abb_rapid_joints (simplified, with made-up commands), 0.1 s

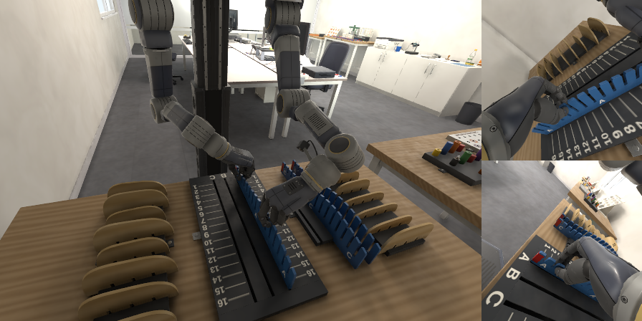R joints -17 2 2 94 42 -83 -76, 347 0 47, 2 12 -99, 0 99 12, 1, tips 15 39 124, 23 55 126, 7 55 125, -10 43 56, -22 42 51. L joints -7 46 -2 40 47 -81 -88, 570 -1 83, 2 -15 -99, 0 99 -15, 1, tips 15 -39 124, 23 -55 125, 7 -55 125, -10 -43 56, -22 -42 51. Torso joints 687. Base. Camera 877 -217 517, -76 30 -58, 33 94 6
T_ROB_R: MoveAbsJ [-16.7,1.6,2.1,93.8,42.5,-83.1,-76.5], v10, fine, tool0;
T_ROB_R: g_MoveTo 0.8;
T_ROB_R: Set_thumb [15.1,39.0,124.1];
T_ROB_R: Set_index [23.5,54.8,125.7];
T_ROB_R: Set_middle [6.9,54.8,125.0];
T_ROB_R: Set_ring [-10.0,43.1,55.8];
T_ROB_R: Set_little [-22.1,42.3,50.8];
T_ROB_L: MoveAbsJ [-7.1,46.2,-1.5,40.4,46.9,-81.0,-87.7], v10, fine, tool0;
T_ROB_L: g_MoveTo 1.1;
T_ROB_L: Set_thumb [15.0,-39.1,123.8];
T_ROB_L: Set_index [23.1,-55.0,125.3];
T_ROB_L: Set_middle [7.0,-55.4,124.6];
T_ROB_L: Set_ring [-9.8,-42.8,56.0];
T_ROB_L: Set_little [-21.6,-41.7,50.8];
Set_torso [687.4];
Set_base [0.0,0.0,0.0];

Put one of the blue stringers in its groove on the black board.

T_ROB_R: MoveAbsJ [-16.6,2.1,2.2,91.9,42.6,-82.7,-77.0], v80, fine, tool0;
T_ROB_R: g_MoveTo 0.0;
T_ROB_R: Set_thumb [16.8,56.7,117.0];
T_ROB_R: Set_index [22.3,45.9,121.6];
T_ROB_R: Set_middle [6.1,47.6,121.2];
T_ROB_R: Set_ring [-10.1,43.4,55.7];
T_ROB_R: Set_little [-21.5,41.9,51.0];
T_ROB_L: MoveAbsJ [-7.1,47.3,-1.4,37.1,47.2,-80.1,-89.0], v150, fine, tool0;
T_ROB_L: g_MoveTo 0.0;
T_ROB_L: Set_thumb [17.2,-53.9,118.3];
T_ROB_L: Set_index [21.6,-47.2,122.2];
T_ROB_L: Set_middle [6.1,-48.4,121.0];
T_ROB_L: Set_ring [-10.1,-42.2,56.0];
T_ROB_L: Set_little [-21.2,-41.7,50.7];
